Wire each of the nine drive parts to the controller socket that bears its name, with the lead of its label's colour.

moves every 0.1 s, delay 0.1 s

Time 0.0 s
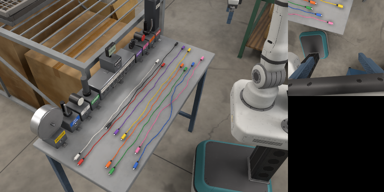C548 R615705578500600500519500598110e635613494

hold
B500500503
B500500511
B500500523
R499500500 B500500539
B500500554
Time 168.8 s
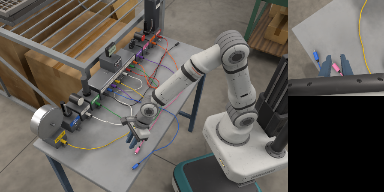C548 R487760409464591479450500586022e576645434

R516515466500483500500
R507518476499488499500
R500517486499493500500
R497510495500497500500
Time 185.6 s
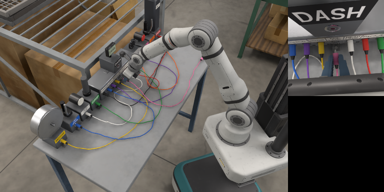C548 R475769521464591521550500587012e558658472

R490500507
R492499505
R494499504
R494500504
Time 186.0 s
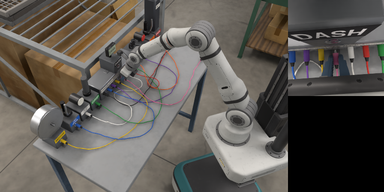C548 R471769524464591521550500587012e556660473

R494500504
R493500504
R491500504
R491500504
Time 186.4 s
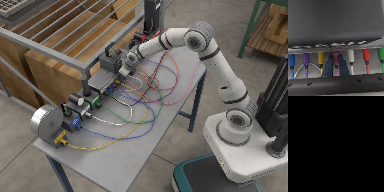C548 R470769525465591521550500587012e555662474

R489500505
R489500506
R493500503
R496500501
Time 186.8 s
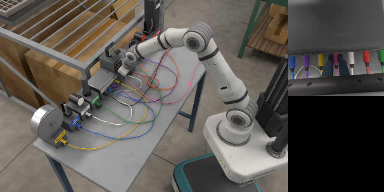C548 R469769525466592520550500586012e554663475

R498500500
R500500499
R501500499
hold
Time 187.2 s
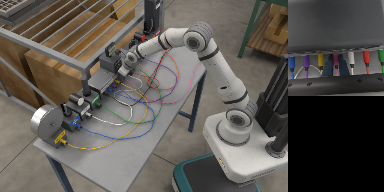C548 R469769525464591521550500586012e555662474

hold
R501500498500500500510
hold
hold
R500500499
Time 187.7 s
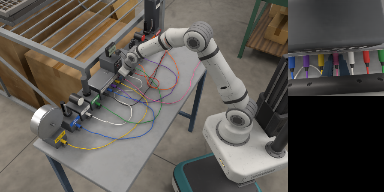C548 R469769525464591522550500586015e555662474

hold
hold
R502495499
R506488497500501500500
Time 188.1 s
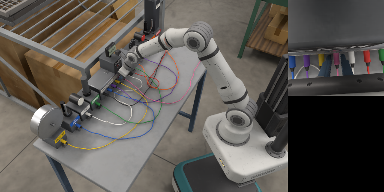C548 R469769525464591521550500586022e555662474

R513480498500505500500
R522474503500509500500
R528476513500513500500
R532486524500517500500
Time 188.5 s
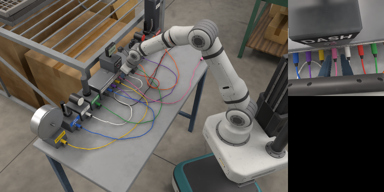C548 R474762525465591524556500583022e560657471

R533495532500519500500
R532498534500519500500
R533497534500519500500
R533498533500519500500
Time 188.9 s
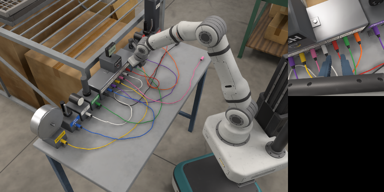C548 R487759536472591532574500567022e566654473

R533498534500519500500
R532498534500519499500
R532498534500519499500
R532500534500519500500
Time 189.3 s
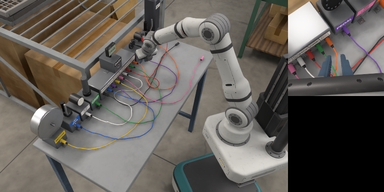C548 R500758550481591538589500545022e570654477

R533500534500519500500
R533501534500519500500
R531501534501519500500
R531501534501519500500
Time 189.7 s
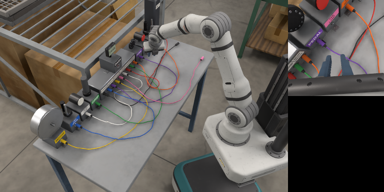C548 R514758564492591541598500519022e572656482

R531501535500519499500
R532503535500519499500
R531504535500519500500
R530504535500519500500
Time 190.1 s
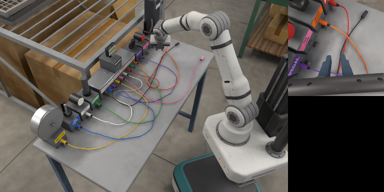C548 R526758578504591542600500492022e573659490

R530504536500519500500
R530504536501519500500
R531504535501518500500
R530504535500518500500
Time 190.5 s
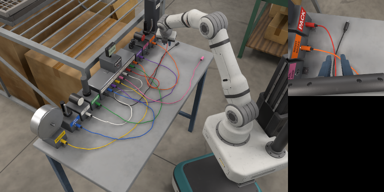C548 R538760592514591539594500466022e574665499

R529507534500518500500
R527512532500518499500
R522516524500515499500
R514517516500510500500
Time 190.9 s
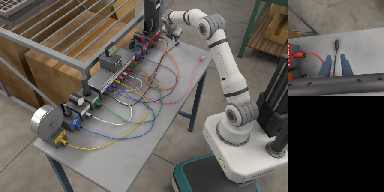C548 R550763606524591534582500443022e575675510

R507513508501505500500
R502506503501502500500
hold
hold
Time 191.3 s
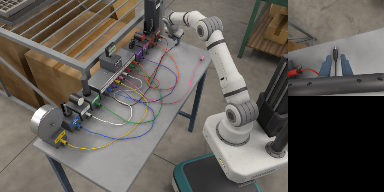C548 R554768611527591532576500435022e575680515

hold
R502506502500501500500
R504511505
R505515505500502500500
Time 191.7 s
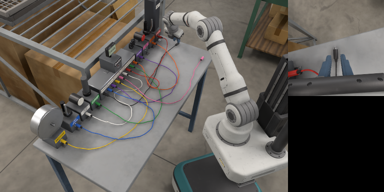C548 R554769611528591532576500435022e575681515

R504513504
R502511502
R501509501
R500509500
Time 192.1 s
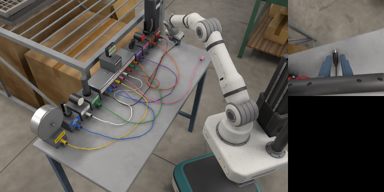C548 R556775613528591532575500433022e575684517

R500508500
hold
hold
R500500500500500500478
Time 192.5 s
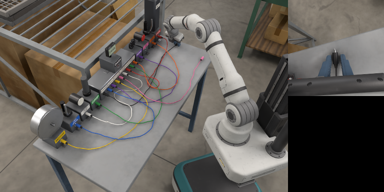C548 R556777613528591532575500433022e574685518

hold
hold
hold
hold
hold
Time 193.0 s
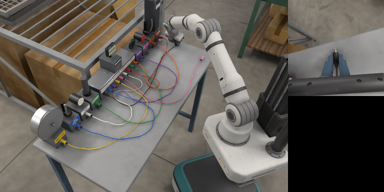C548 R556777613528591532575500433013e574685518

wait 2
R500491500500498500500
R498480498500496500500
R493465493500491500500
R487458486500487500500
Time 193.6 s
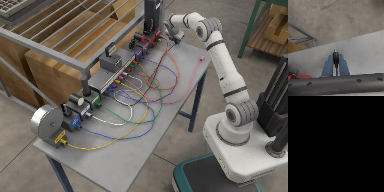C548 R555772612527591533577500436012e575683517

R479457479500483500500
R474463473500481500500
R471468470499480500500
R470471467499480500500
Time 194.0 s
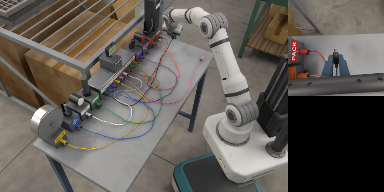C548 R547756603518591538590500457012e576670506

R469475466500480500500
R469480464500480500500
R469484463500480500500
R469487462499480500500
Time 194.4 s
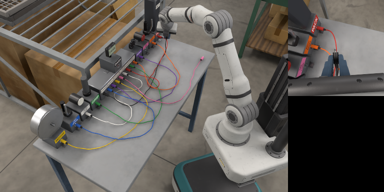C548 R534747589507590542599500484012e577660494

R468491460499481500500
R468493459500481500500
R468495458500480500500
R468497458500480500500
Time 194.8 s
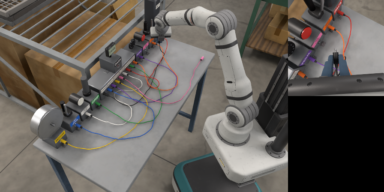C548 R522743573495590542599499512012e577654483

R468499458499480500500
R468500457499480500500
R469499456499480500500
R469500456500480501500
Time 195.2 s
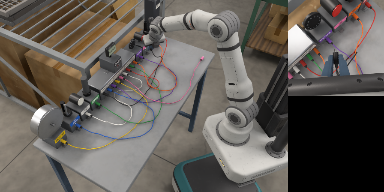C548 R509743555484591539592499539012e577650475

R468500456500480501500
R468500456500480500500
R468500456499480500500
R469500456499481500500
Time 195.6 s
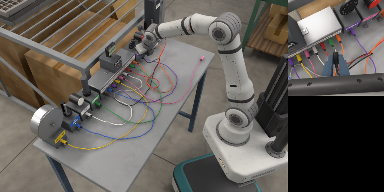C548 R496743537474591533577499563012e577648468

R469500458499481500500
R470502463500482500500
R471508475500485500500
R475512488500489501500
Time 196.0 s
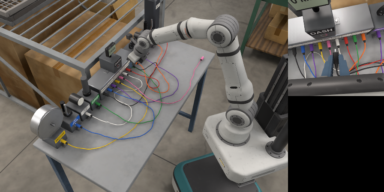C548 R483743521466591525558499581012e574648464

R479515500499493500500
R484513505500495500500
R492508504
R498502502
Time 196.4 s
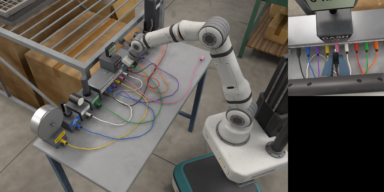C548 R475749521464591521550499587012e567652466

hold
hold
R495500503
R492500506
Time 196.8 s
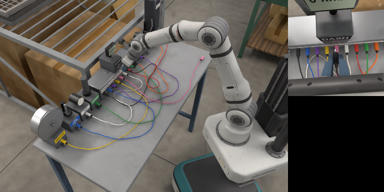C548 R475749521464591521550499587012e567652467

R491501508
R492500507
R493499505500500501500
R494499504
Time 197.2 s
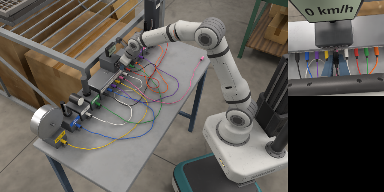C548 R472749524464591521550500587012e564654469

R494500503
R493500504
R492501505
R491501505
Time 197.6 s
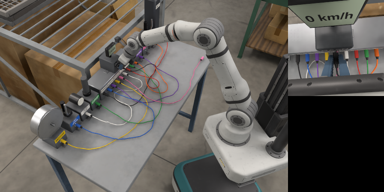C548 R471749524464591521550500587012e563655469

R489501506
R491501505
R493501504
R496501503
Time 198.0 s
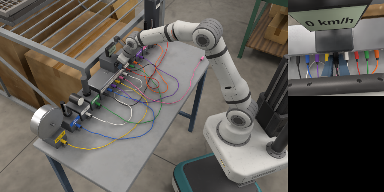C548 R470749525465591521550500587012e561656470

R498501501
R500501500
hold
hold
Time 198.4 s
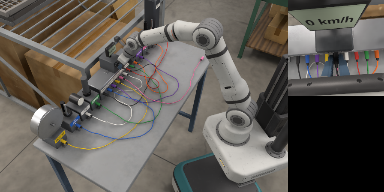C548 R470749525463591521550500587012e562655470

R501501499
R501501499500500500510
hold
hold
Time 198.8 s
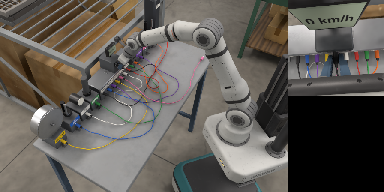C548 R470749525463590522550500587019e562655469

hold
R501498500
R504491498499501500500
R509483497500503500500
R522478499500507500500
